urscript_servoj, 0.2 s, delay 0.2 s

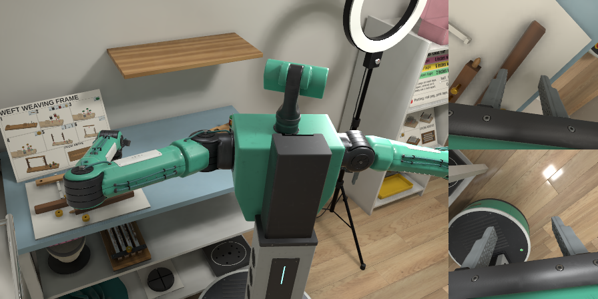R joints 0 80 -24 137 -115 82 -120, 336 -372 7, 0 0 -100, -16 -99 0, 76. L joints 79 128 -94 131 87 -75 -34, 208 574 95, 1 -1 -100, -61 -79 0, 44. Torso joints 575. Base. Camera -1032 308 1151, 81 -9 -58, -7 -100 5
servoj([0.0044, 1.3941, -0.4197, 2.3839, -2.0008, 1.4231, -2.0939]) # right
rq_move(79) # right
servoj([1.3755, 2.2261, -1.6484, 2.2906, 1.5108, -1.3054, -0.5913]) # left
rq_move(154) # left
set_torso([0.575])
set_base([0.000, 0.000, 0.0000])

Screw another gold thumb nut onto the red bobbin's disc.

servoj([0.0058, 1.3959, -0.4180, 2.3853, -1.9978, 1.4245, -2.0933]) # right
servoj([1.3875, 2.3897, -1.7130, 2.1182, 1.5533, -1.2648, -0.5849]) # left
set_torso([0.574])
set_base([0.000, 0.000, 0.0001])
